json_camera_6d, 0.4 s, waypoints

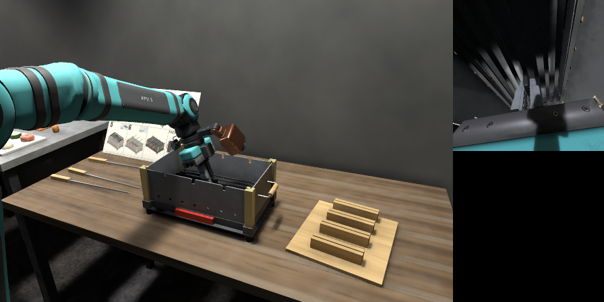R -48 91 940, 36 91 22, 43 -37 83, 8. Base. Camera 546, -2 -92 -39
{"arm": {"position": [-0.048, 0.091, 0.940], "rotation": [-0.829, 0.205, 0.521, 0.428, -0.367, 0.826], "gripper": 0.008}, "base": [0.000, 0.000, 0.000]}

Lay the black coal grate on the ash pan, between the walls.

{"arm": {"position": [-0.047, 0.107, 0.947], "rotation": [-0.829, 0.205, 0.520, 0.428, -0.367, 0.826], "gripper": 0.000}, "base": [0.000, 0.000, 0.000]}
